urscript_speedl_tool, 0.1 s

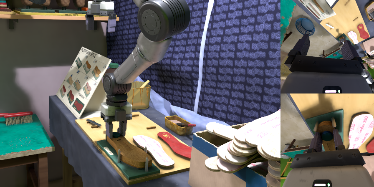R -64 428 1005, 0 100 0, 91 0 41, 35. L -156 105 1303, 0 100 0, 88 0 -48, 94. Camera 493, 1 27 96, 100 -5 0

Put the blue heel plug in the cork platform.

speedl(in_tool([0.000, 0.000, 0.000, 0.00, 0.00, 0.00]), a=5) # right
rq_move(146) # right
speedl(in_tool([0.000, 0.000, 0.000, 0.00, 0.00, 0.00]), a=5) # left
rq_move(0) # left
